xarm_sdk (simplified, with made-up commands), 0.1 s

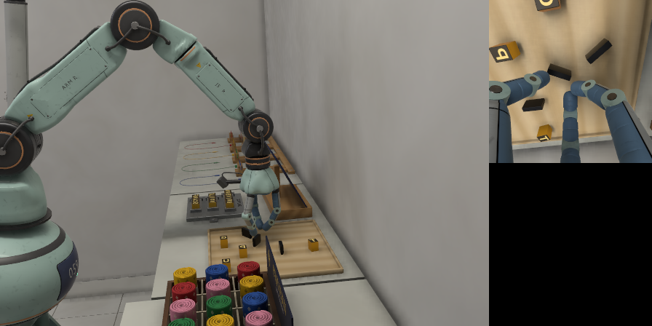R 516 52 851, 1 0 -100, 64 77 1, 20, tips 0 -36 147, 7 5 147, -7 4 147. Base. Camera 404 -1138 1326, 6 96 -25, 99 -8 -6
arm.set_servo_cartesian([516.3, 52.3, 850.6, 179.6, 0.1, 140.1])
arm.set_gripper_position(117)
arm.move_thumb(0.0, -36.2, 146.5)
arm.move_index(7.4, 4.7, 147.0)
arm.move_middle(-7.2, 4.1, 147.0)
base.move(0.0, 0.0, 0.0)

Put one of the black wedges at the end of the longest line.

arm.set_servo_cartesian([516.1, 52.6, 850.6, 179.6, 0.1, 140.0])
arm.set_gripper_position(162)
arm.move_thumb(0.0, -47.2, 146.5)
arm.move_index(6.4, 4.4, 146.0)
arm.move_middle(-15.2, 9.1, 147.0)
base.move(-0.1, 0.2, 0.0)
